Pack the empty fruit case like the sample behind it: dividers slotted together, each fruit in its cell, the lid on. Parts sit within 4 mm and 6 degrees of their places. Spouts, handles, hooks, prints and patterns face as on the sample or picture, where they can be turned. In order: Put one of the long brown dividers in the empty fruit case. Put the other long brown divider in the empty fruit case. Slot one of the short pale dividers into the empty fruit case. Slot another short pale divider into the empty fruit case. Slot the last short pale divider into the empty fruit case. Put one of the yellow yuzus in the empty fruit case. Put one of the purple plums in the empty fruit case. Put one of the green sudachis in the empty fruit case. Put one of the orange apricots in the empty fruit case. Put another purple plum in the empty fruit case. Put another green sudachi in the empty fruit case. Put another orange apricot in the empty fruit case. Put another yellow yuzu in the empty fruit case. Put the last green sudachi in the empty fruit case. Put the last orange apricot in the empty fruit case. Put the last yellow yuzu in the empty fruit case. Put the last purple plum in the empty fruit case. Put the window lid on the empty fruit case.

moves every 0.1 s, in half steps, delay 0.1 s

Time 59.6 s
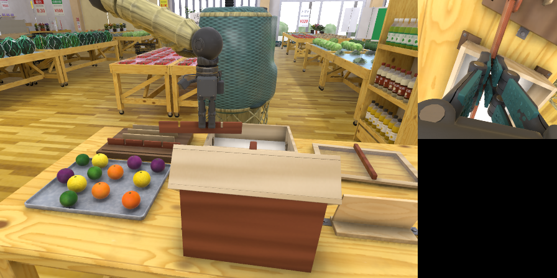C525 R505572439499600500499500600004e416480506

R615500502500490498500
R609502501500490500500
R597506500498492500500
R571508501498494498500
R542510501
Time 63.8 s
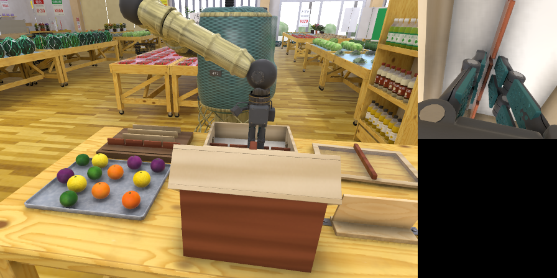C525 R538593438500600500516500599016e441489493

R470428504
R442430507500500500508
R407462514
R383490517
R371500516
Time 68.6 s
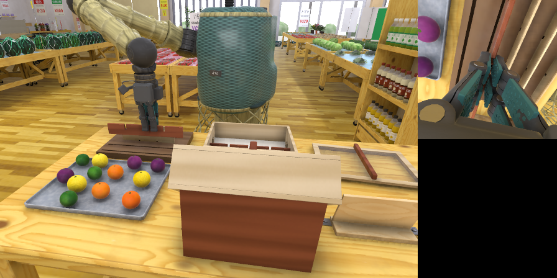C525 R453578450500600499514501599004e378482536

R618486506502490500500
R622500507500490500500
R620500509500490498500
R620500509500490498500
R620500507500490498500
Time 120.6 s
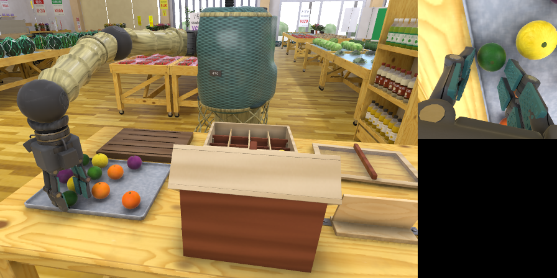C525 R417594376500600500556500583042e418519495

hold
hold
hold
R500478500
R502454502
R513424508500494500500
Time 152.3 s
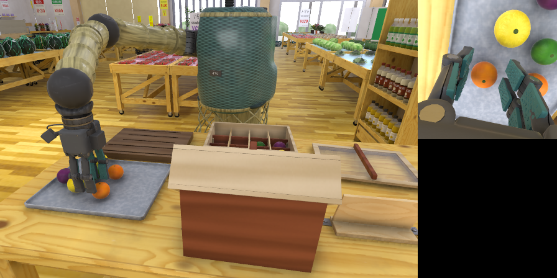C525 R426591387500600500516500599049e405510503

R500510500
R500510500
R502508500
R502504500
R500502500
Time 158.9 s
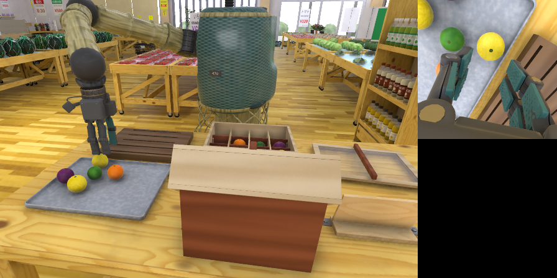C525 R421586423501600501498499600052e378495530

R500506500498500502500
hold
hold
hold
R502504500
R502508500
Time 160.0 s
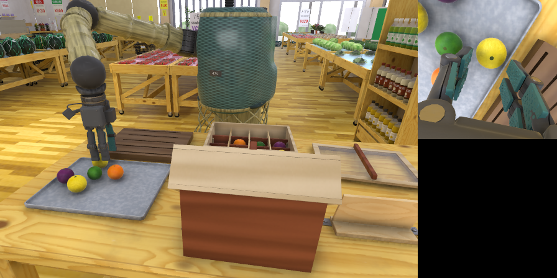C525 R421589423500600500499500600052e378496530

R502510500
R502508500
R500508500
R500510500
R500510500
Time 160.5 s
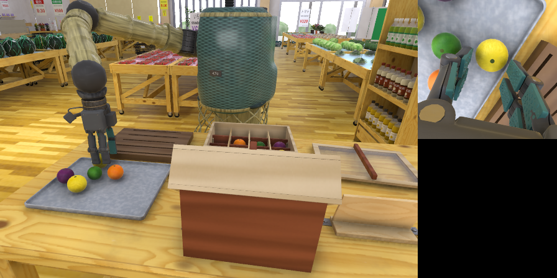C525 R421592423500600500498500600052e378498529

hold
hold
R502500502500500500489
hold
hold
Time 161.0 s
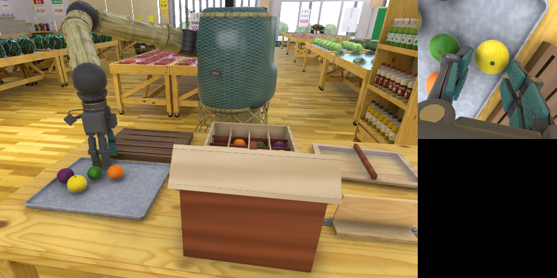C525 R421593423500600500498500600044e378498529

hold
hold
hold
R500478500
R502452502
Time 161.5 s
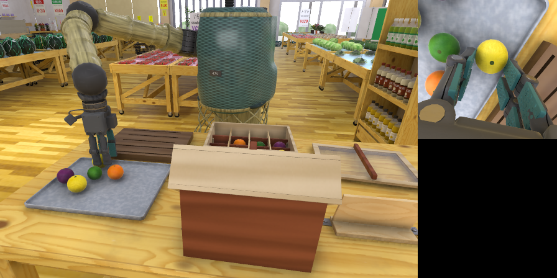C525 R421593423500600500498500600042e378498529

R517422504
R540410511500502500500
R575428519500504500500
R604458529500506500500
R619482534502506502500
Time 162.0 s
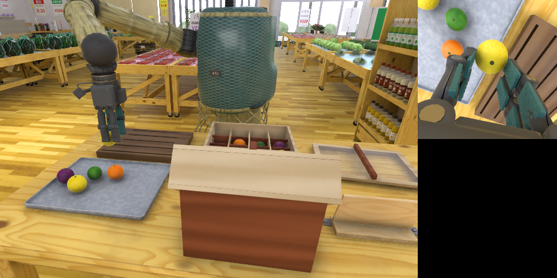C525 R436574428500600499501501600042e381486531

R623494535502506500500
R625500535500506500500
R625500535500506500500
R625500535500506500500
R623500533500506498500
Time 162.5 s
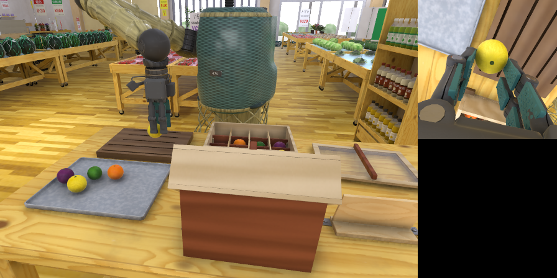C525 R466573436499600499507501600042e390480524

R623500535502506498500e562474462
R621498535502508500500e568474461
R625498535500508500500e570478461
R619502534500506498500e570484463
R602518530500504498500
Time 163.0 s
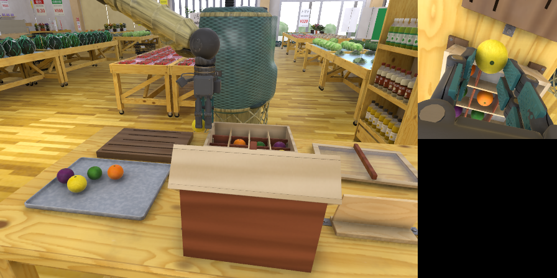C525 R500573446499600499513501599042e408473514

R582538524500504498500
R546552512
R515556504
R498546500
R498532500
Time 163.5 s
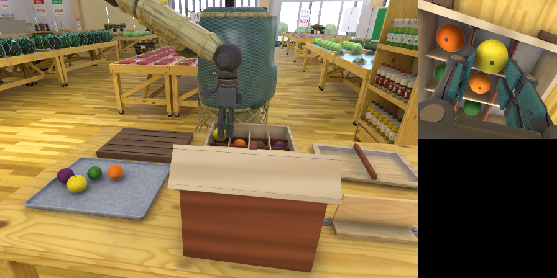C525 R514585450500600499516501599042e420475506

R502516500500500500500
hold
hold
hold
hold
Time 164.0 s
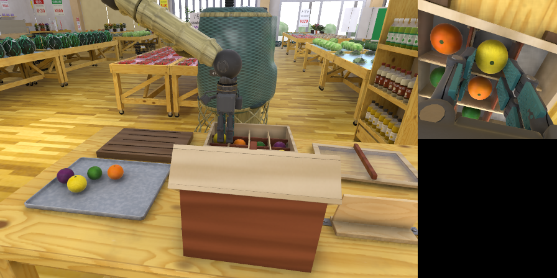C525 R514588450500600500516501599042e421478505

R500500500500500500505
hold
hold
hold
R500496500
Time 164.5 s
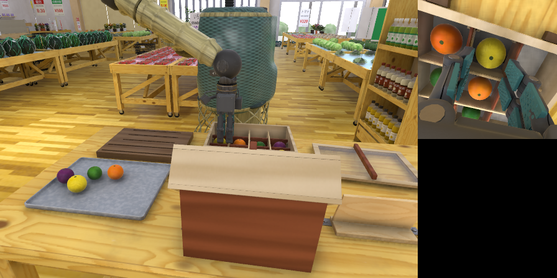C525 R514588450500600500516501599047e421478505

R498478500
R492460497500502500500
R462456485500510500500
R426462471500518500497
R398480460502522500500
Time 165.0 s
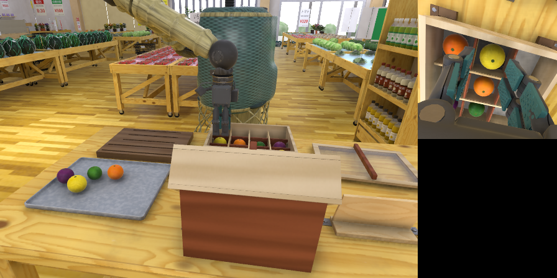C525 R508580448500600499521501598047e418475508

R388494455500524500500
R383502454500526500500
R386502456500528500500
R386502456500528500500
R385502454500526502500
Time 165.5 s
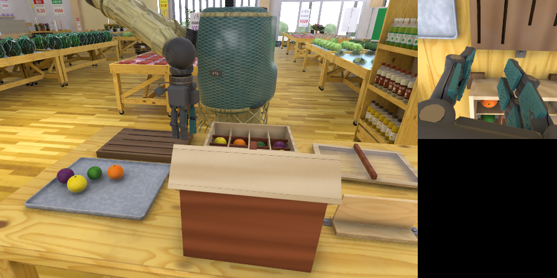C525 R478579436501600500544500590044e402477516

R383502452500526502500
R383502454500526502500
R383502454498526500500
R383502454498526500500
R386502456500526502500
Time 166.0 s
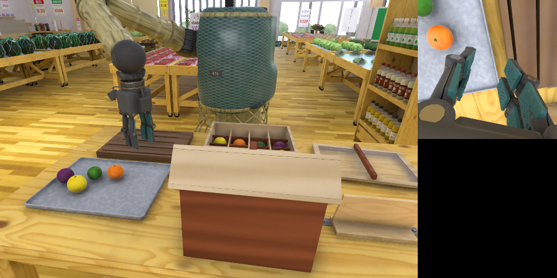C525 R442579422501600500566499575044e390483523

R388504455500526502500
R396512458498524502500
R409520463498522502500
R440530475500514502500
R472532487500506500500
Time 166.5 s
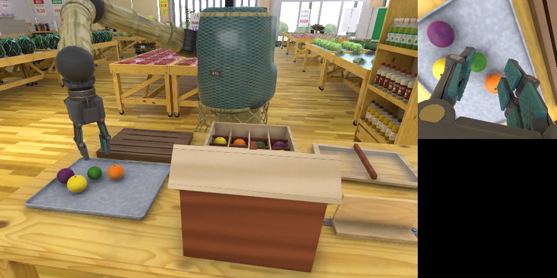C525 R416584412500600501580499559044e387491522

R493520495498502500500
hold
hold
hold
hold
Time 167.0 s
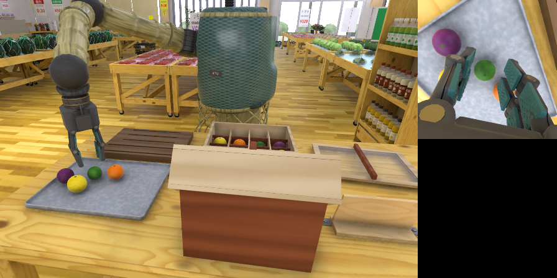C525 R415586411500600500581500559044e387492522

R500504502
R502508502
R502510500
R500510500
R500510500
R500510500
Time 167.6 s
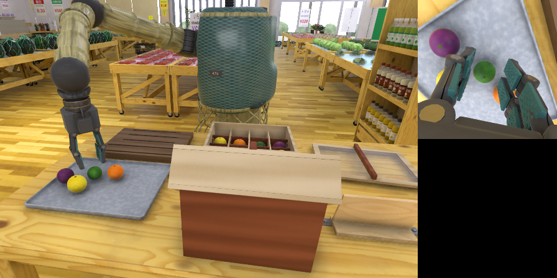C525 R415589411500600500581500559044e387494522

R500510500
R502510500
R502510500
R500510500
R500510500
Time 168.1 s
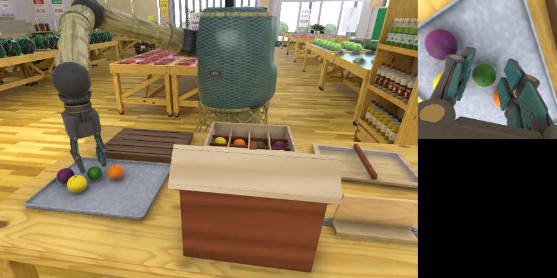C525 R415591411500600500581500559044e387495521

R500510502
R502510502
R502508500
R500504500
hold
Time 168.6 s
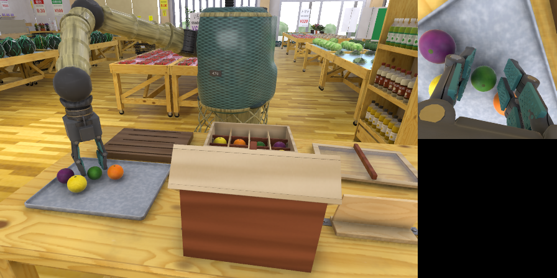C525 R415594411500600500581500559044e386496521

R500498500500500500490
hold
R502500500
hold
hold
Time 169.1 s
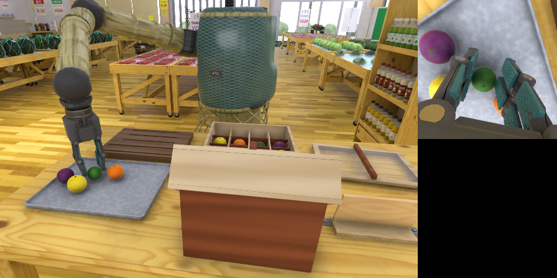C525 R415594411500600500581500559037e386496521

hold
R500480500e506480501
R502454502e505470505
R515422504500496502500
R533410510500490502500
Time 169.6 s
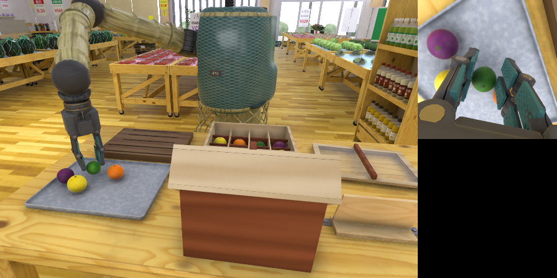C525 R416585411500600500580500560036e387490522

R567426520500478500500
R598452530500468500500
R615476536502464500500
R620492538502462500500
R622500537500462500500
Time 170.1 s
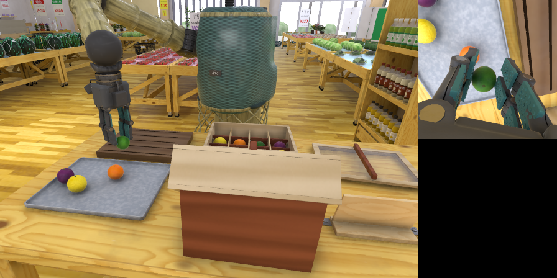C525 R442573420499600500560500580036e392481523

R620500538500462500500
R622500537500462498500
R622500537502462498500
R620500538502462500500
R620500538500462500500
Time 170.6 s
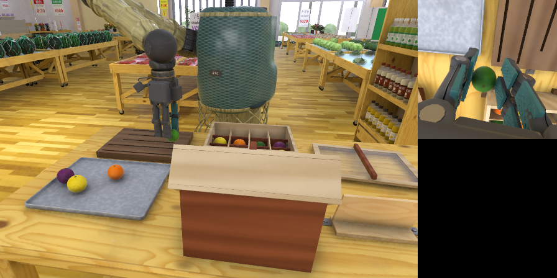C525 R472573429499600500531500595036e399478518

R622500539500462498500
R620500538502462498500
R620500538502462500500
R620500538500462500500
R622498537500462498500e566496466
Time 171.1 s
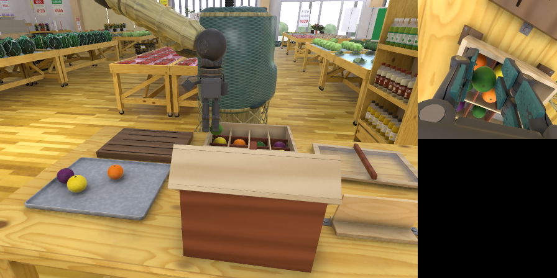C525 R505573440499600500495500600036e413477509

R620500538500462498500
R620500538500462500500
R620500538500462500500
R622498537500462498500
R617502536500462498500
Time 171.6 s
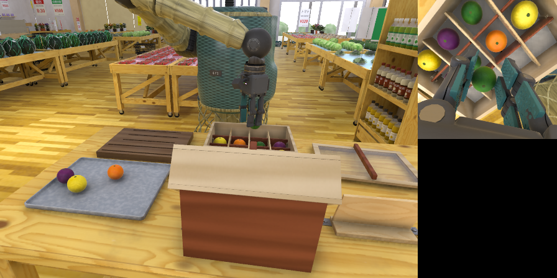C525 R538573450499600499460500592036e433477500

R596522530500470500500
R571542523500478500500
R538554515502488498500
R513554506
R502544502500500498500
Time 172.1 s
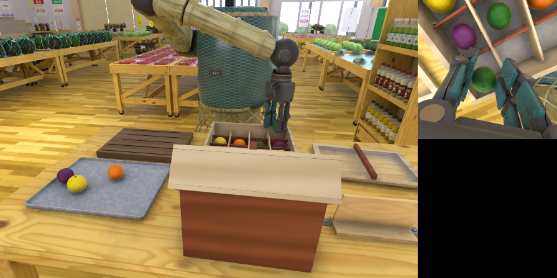C525 R557583457499600500441499581036e450483493

R504530503
R502514504
R500504500
hold
hold
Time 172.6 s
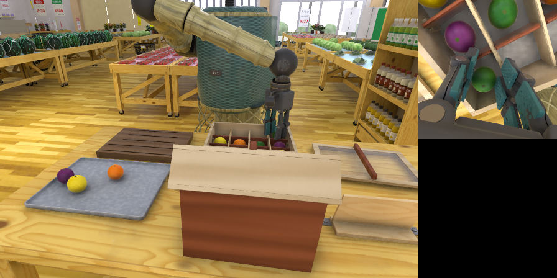C525 R558588457500600500441500581036e451487491

R502500502500500500504
hold
R500496500
R496478497
R489458493
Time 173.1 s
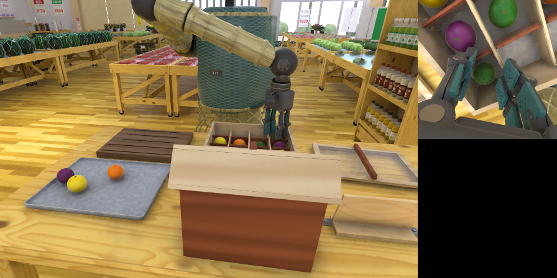C525 R558588457500600500441500581040e451487491

R460454483500494500500e464476517
R426460469500488500509
R398478458500484500500
R385494454500482500500
R383502452500482500500
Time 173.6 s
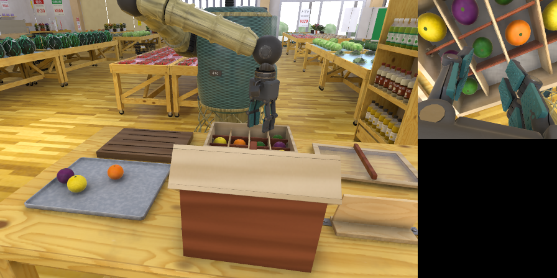C525 R537578448500600500433500574049e433484497

R383502450500482500500
R383502450500482502500
R381502450500480502500
R383502452500480500500
R383500452500482500500
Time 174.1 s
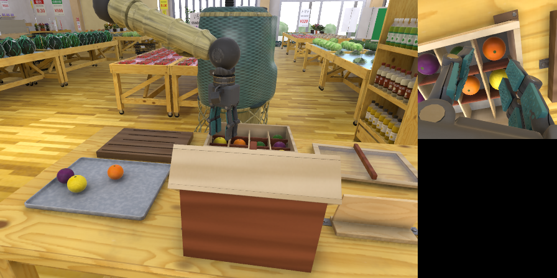C525 R508579436500600500421500562049e416489502

R383502450500482502500
R383502450498482502500
R383502452498482500500
R383500452500482500500
R383502450500482502500
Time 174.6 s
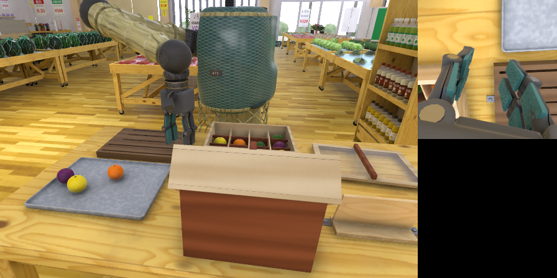C525 R472579421501600500411501545049e397497511

R385502450498482502500
R383500452498480502500
R385502452500482500500
R394512455500484500500
R406522459498486502500
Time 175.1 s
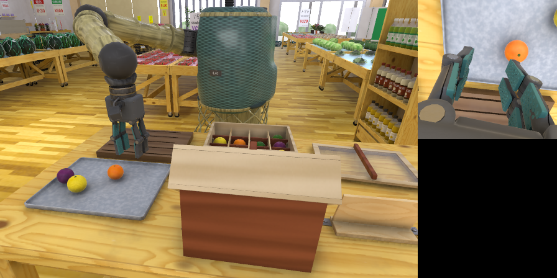C525 R443580408501600501405501531049e391502514

R440530473498490502500
R472532487
R491520495498498502500
R500506498
hold
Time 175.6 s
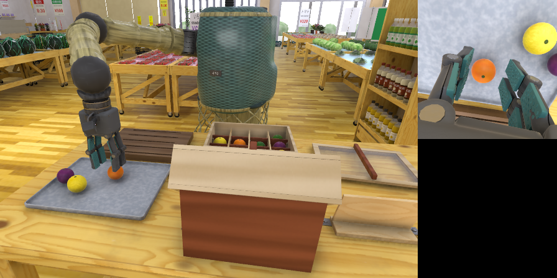C525 R431587403500600500403500524049e390508514

R504500500500500500500
hold
R502504502
R502508502
R502510500
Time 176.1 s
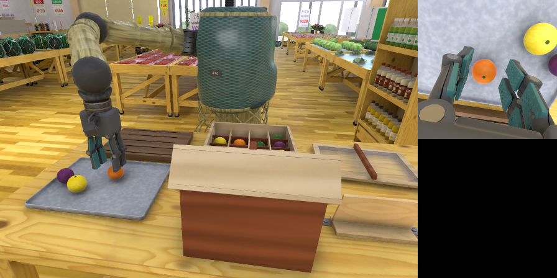C525 R432587404500600500403500524049e390508514

R502510500
R500510500
R500510502
R502510500
R502510500
